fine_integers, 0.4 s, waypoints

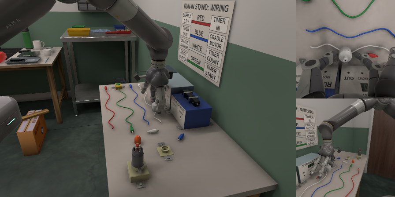R 591 405 810, 0 0 -100, -25 97 0, 52, tips 0 -39 176, 30 125 157, 0 37 178, -30 125 157. Camera 541 -381 1221, 1 90 -44, 100 -1 2
59059,40487,80957,3984,-31116,-45,5210,0,-3883,17586,3034,12485,15653,0,3657,17799,-3034,12490,15685

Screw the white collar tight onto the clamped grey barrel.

59011,40423,80832,3997,-31131,-70,4213,0,-3433,17586,3034,12475,15643,0,3207,17798,-3034,12486,15698
